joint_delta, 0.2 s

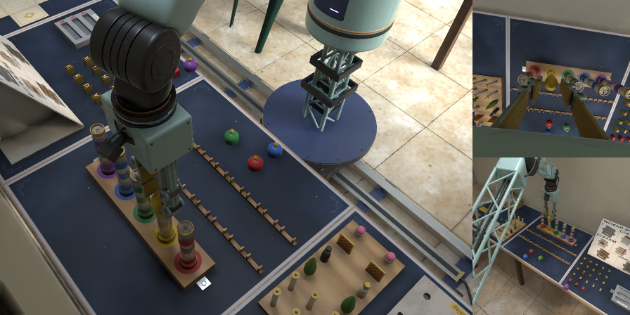R joints -17 59 64 0 56 18, 982 301 180, 0 0 -100, 0 -100 0, 51. Torso joints 224. Base. Camera 1202 711 896, -43 -43 -79, -75 66 5

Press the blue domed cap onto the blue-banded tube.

R499485506500509501500 B500500500
